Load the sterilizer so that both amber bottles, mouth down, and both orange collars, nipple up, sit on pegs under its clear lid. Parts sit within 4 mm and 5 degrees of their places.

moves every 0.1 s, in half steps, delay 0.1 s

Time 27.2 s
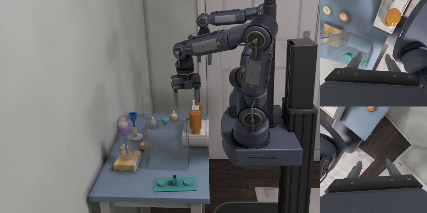C522 R553627705500600500439500579070e638565685 L517635568501600501599499514071e589556525

L469520400498512502500
L468528402500512502500
L470534404500512500500
L472546408500512500500
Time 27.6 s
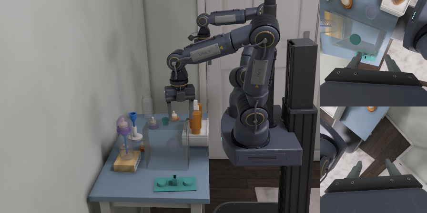C522 R553627705500600500439500579070e638565685 L510641547501600501600499505071e589556525

L475556415498512502500
L478568425498512502500
L479580433500510502500
L484588448500506500500
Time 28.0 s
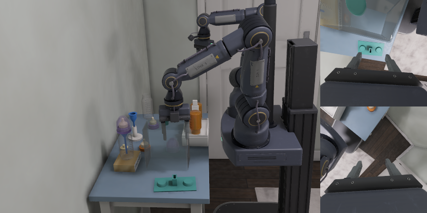C522 R553627705500600500439500579070e638565685 L504655530500600500600500497071e579556525

L490592461
L495588473
L498578484
L501564490500500502500
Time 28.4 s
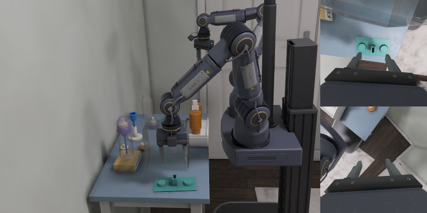C522 R553627705500600500439500579070e638565685 L502674523501600500600499496071e565560522

L502546496
L502530498
L502518498
L502508498
